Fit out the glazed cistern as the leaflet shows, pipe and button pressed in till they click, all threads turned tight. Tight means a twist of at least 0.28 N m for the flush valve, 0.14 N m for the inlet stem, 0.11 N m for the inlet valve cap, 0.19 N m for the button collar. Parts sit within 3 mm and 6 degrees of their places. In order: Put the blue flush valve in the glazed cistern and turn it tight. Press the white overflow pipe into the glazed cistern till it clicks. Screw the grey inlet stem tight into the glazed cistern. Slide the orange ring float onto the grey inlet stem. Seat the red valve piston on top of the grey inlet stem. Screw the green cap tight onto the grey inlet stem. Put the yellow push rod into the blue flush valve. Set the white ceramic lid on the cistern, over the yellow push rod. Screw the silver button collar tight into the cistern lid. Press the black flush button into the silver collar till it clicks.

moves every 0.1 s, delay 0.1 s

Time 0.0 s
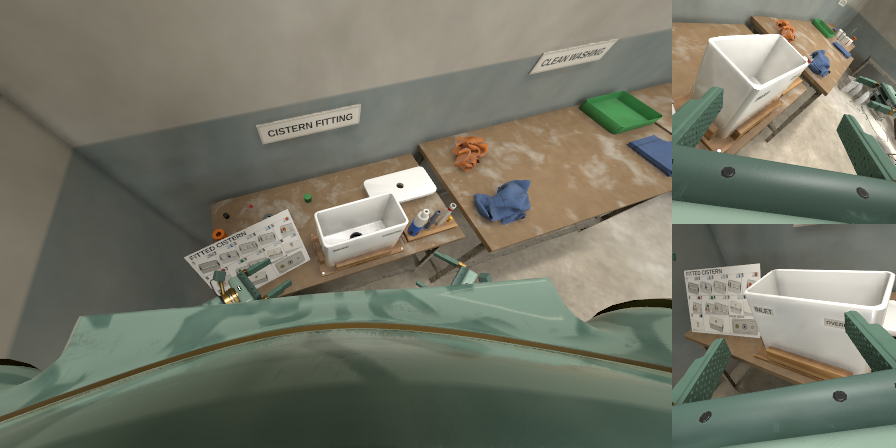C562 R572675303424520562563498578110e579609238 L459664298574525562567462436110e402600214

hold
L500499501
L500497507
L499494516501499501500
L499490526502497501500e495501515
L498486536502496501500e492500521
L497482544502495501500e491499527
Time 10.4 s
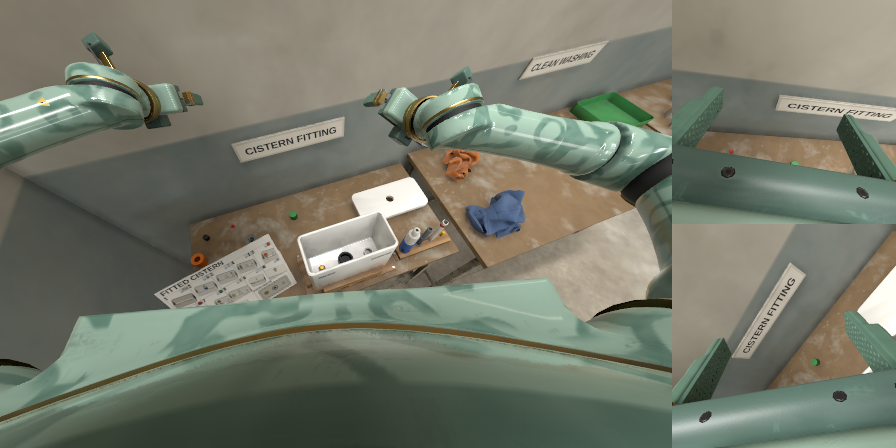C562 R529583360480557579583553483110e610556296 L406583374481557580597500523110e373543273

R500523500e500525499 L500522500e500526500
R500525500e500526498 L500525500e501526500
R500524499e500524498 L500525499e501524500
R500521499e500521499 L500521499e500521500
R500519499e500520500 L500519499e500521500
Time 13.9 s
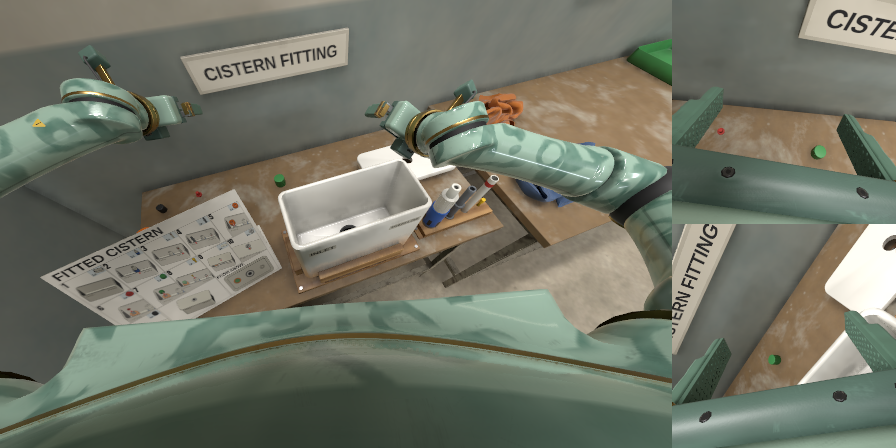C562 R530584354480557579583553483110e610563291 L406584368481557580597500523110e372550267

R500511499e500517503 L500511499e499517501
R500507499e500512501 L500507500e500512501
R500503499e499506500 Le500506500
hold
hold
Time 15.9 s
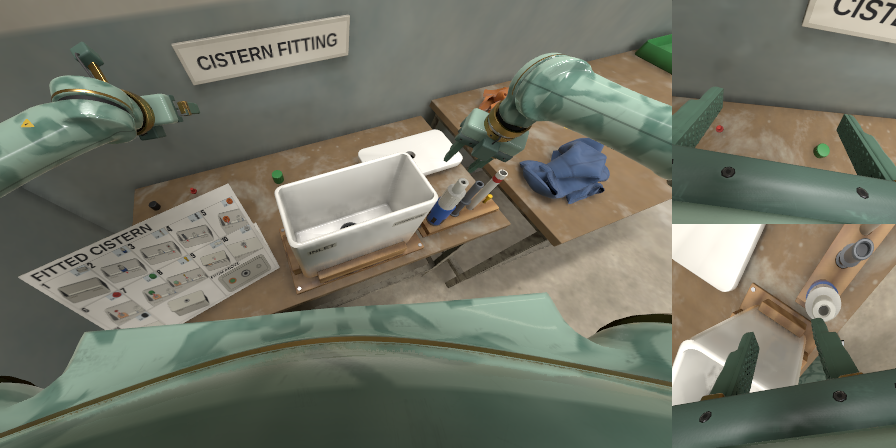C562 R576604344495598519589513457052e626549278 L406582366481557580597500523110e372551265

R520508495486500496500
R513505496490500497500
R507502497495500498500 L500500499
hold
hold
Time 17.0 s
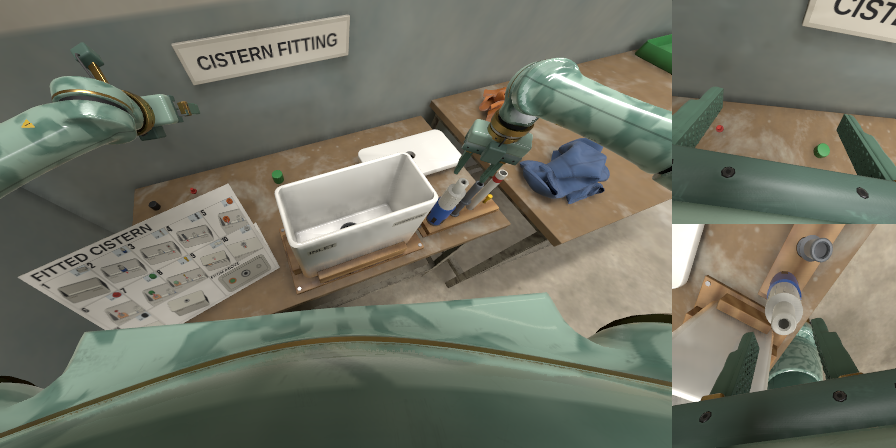C562 R584611341500600500590500456052e624551281 L406582366481557580597500523110e372551265

R500528499
R500521499
R500513500
R500506500
hold
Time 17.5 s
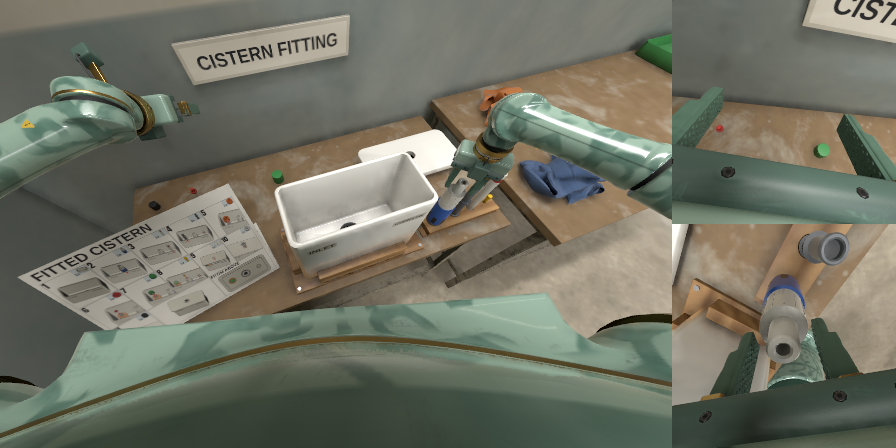C562 R583623341500600500590500456052e622556281 L406582366481557580597500523110e372551265

hold
R500500500500500500460
R500500500500500500460
R500500499500500500469
hold
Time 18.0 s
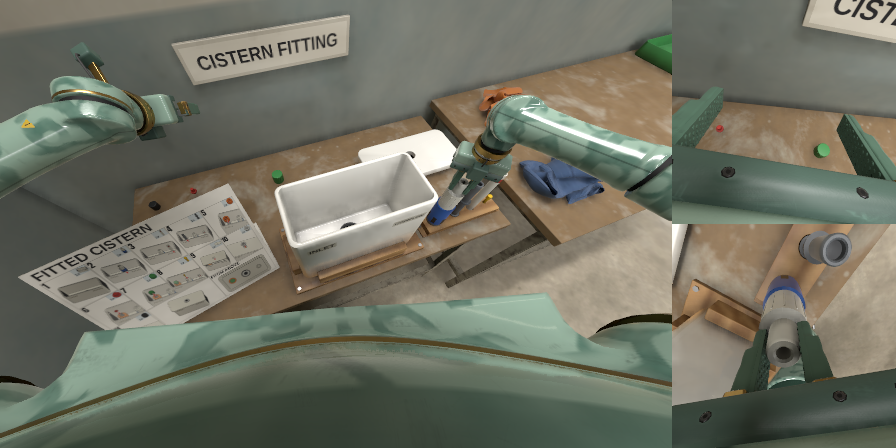C562 R583624341500600500590500456027e622556281 L406582366481557580597500523110e372551265

hold
hold
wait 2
R500494500
R500486500
R500476500
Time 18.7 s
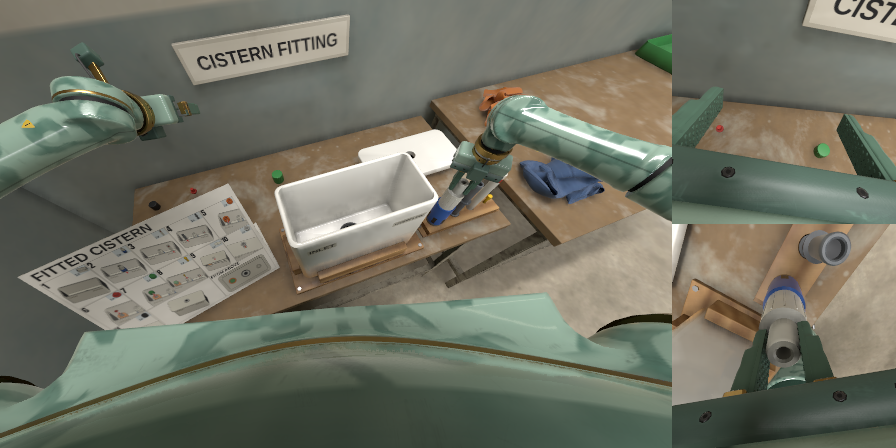C562 R583624341500600500590500456027e622556281 L406583366481557580597500523110e372551265

R499466499
R499456499
R499449500
R497446499
R494445498
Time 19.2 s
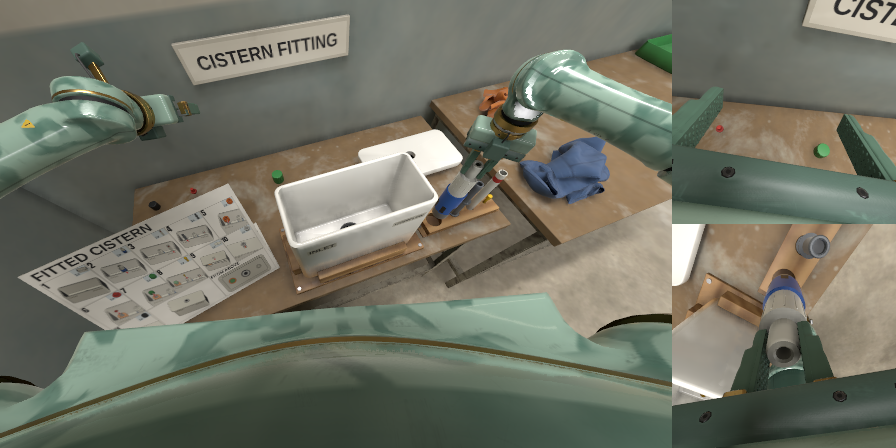C562 R583604341500600500590500456027e624548281 L406582366481557580597500523110e372551265

R491444498
R489445498
R485446497
R480447496
R474450494
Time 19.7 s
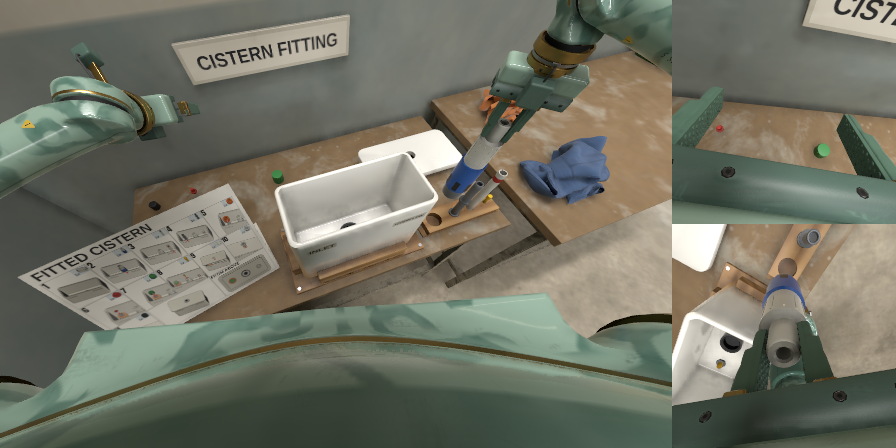C562 R578576340500600500590499456027e623536285 L406583366481557580597500523110e372551265

R469454493
R462460492
R457468491
R452477490
R448485489
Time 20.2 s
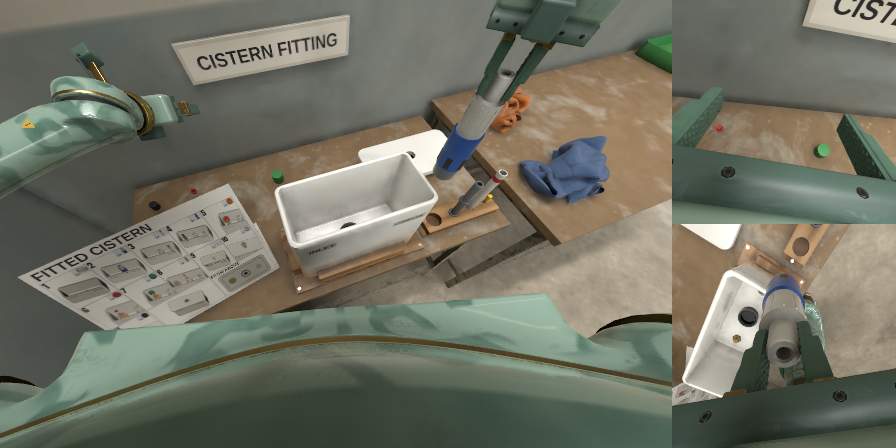C562 R561554336501600500590499456027e614521294 L406583366481557580597500523110e372551265

R448494489
R448502489
R451512490
R455521490
R461531492
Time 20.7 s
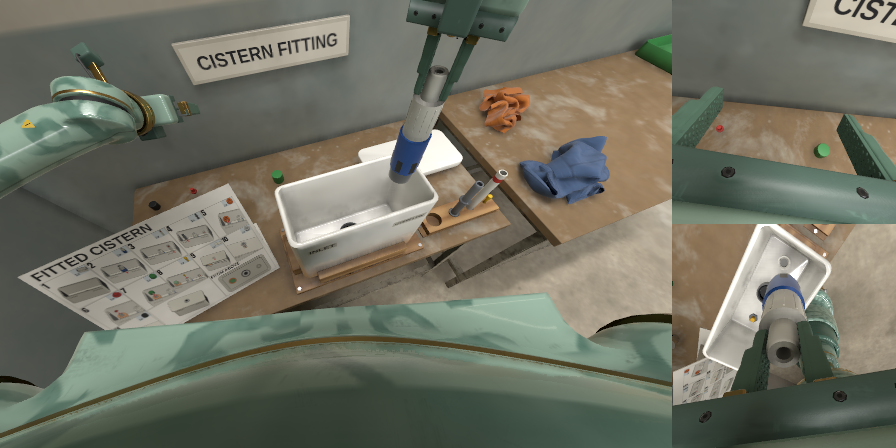C562 R533552331501600500590499456027e598515305 L406583366481557580597500523110e372551265

R467538493
R473545494
R478549495
R484552497e489542506
R488554498
